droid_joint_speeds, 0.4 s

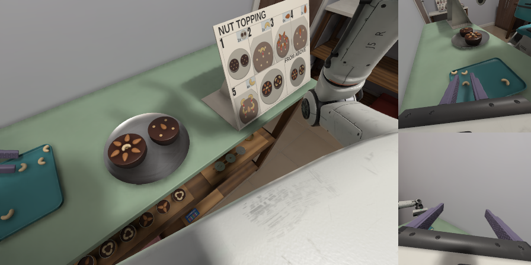R joints 52 34 5 140 -114 86 20, 446 -153 429, 79 61 -7, 61 -79 4, 128. L joints 64 48 -58 44 -57 96 -99, 536 309 44, -4 -81 -58, -100 5 0, 34. Torso joints 303. Camera 137 -33 444, 54 -26 -80, -44 -90 0

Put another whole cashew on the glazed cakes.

[0.00, 0.00, 0.00, 0.00, 0.00, 0.00, 0.00, 0.00, -0.07, -0.04, -0.01, -0.08, -0.01, -0.04, -0.10, 0.74, 0.000]
